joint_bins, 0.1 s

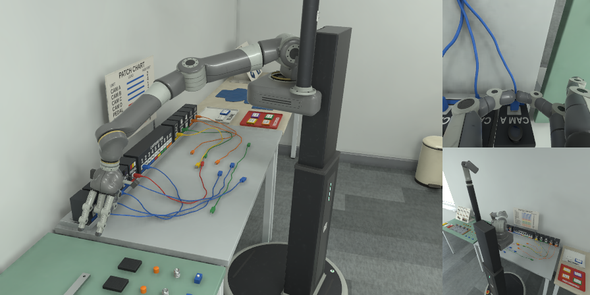R joints -40 98 68 46 -107 73 -38, 421 667 50, 11 10 -99, -28 96 7, 0, tips 0 -14 158, 30 109 169, 0 9 160, -30 108 169. Torso joints 948. Base. Camera -505 1522 820, 45 -80 -40, -87 -50 1

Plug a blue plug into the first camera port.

131 128 129 131 128 124 127 0 128 128 128 128 128 128 128 128 128 128 128 128 128 128 128 128
